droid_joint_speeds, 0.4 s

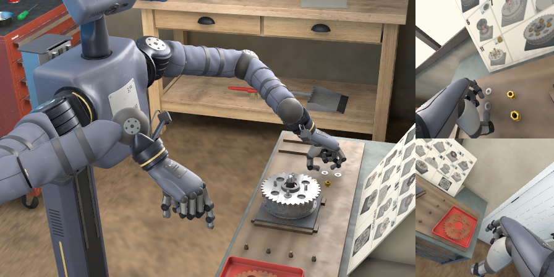R joints 116 81 -96 127 78 -77 48, 459 -323 1102, 0 0 -100, 100 0 0, 56, tips 15 -1 125, 15 95 126, 6 44 74, -10 40 65, -22 39 59. L joints 64 53 -76 103 37 -81 84, 582 299 884, 0 0 -100, -85 -52 0, 18, tips 17 -24 107, 18 -70 108, 6 -43 74, -10 -40 66, -22 -39 59. Torso joints 693. Base. Camera 939 -1207 1826, -38 79 -48, 91 42 -4

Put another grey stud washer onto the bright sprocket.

[0.00, 0.00, 0.00, 0.00, 0.00, 0.00, 0.00, 0.41, 0.000, 0.000, 0.000, 0.000, 0.000, 0.000, 0.000, 0.000, 0.000, 0.000, 0.000, 0.000, 0.000, 0.000, 0.000, -0.03, 0.00, -0.01, -0.02, -0.02, 0.03, 0.01, 0.81, 0.000, 0.000, 0.000, 0.000, 0.000, 0.000, 0.000, 0.000, 0.000, 0.000, 0.000, 0.000, 0.000, 0.000, 0.000, 0.000, 0.000, 0.000, 0.000]
